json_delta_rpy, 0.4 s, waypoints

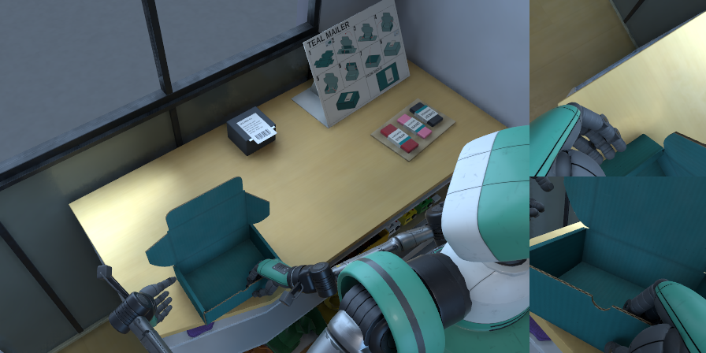R 340 304 27, 7 46 -89, 94 27 21, 0, tips 15 42 123, 21 55 125, 4 53 125, -12 50 120, -27 51 108. L 400 506 123, 46 -75 -47, -11 -57 81, 35, tips 14 -22 124, 21 -72 126, 4 -72 125, -13 -73 122, -28 -74 110. Base. Camera -179 516 1205, 56 -26 -78, -43 -90 0

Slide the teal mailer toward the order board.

{"right": {"position": {"x": 4.7, "y": -20.7, "z": -2.3}, "rotation": {"roll": -0.4, "pitch": 0.1, "yaw": 0.1}, "thumb": {"thumb_x": -3.0, "thumb_y": 20.3, "thumb_z": -9.1}, "index": {"index_x": -1.4, "index_y": -19.7, "index_z": -9.8}, "middle": {"middle_x": 0.7, "middle_y": -5.1, "middle_z": -2.3}, "ring": {"ring_x": 0.7, "ring_y": -5.7, "ring_z": -2.9}, "little": {"little_x": 0.0, "little_y": -0.1, "little_z": 0.0}}, "left": {"position": {"x": 5.9, "y": -12.4, "z": 18.2}, "rotation": {"roll": -12.9, "pitch": 10.1, "yaw": 4.0}, "grip": 0.41, "thumb": {"thumb_x": 0.9, "thumb_y": 2.3, "thumb_z": 0.0}, "index": {"index_x": 0.0, "index_y": -1.3, "index_z": 0.0}, "middle": {"middle_x": 0.0, "middle_y": -1.4, "middle_z": 0.0}, "ring": {"ring_x": 0.0, "ring_y": -0.6, "ring_z": 0.0}, "little": {"little_x": 0.0, "little_y": -2.4, "little_z": 0.0}}, "base": {"forward": -0.3, "left": -0.3, "turn_left": 0.0}}
